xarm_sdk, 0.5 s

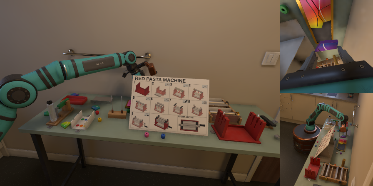R 390 -965 988, -8 -50 -86, 94 -33 11, 72. Base. Camera -455 -662 1343, 87 -28 -41, -29 -96 3
arm.set_servo_cartesian([389.6, -964.6, 987.9, 172.9, 29.5, 66.9])
arm.set_gripper_position(554)
base.move(0.0, 0.0, 0.0)

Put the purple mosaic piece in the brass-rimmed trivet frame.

arm.set_servo_cartesian([367.5, -1052.7, 902.9, 178.9, 32.9, 71.0])
arm.set_gripper_position(529)
base.move(0.1, -0.1, 0.0)
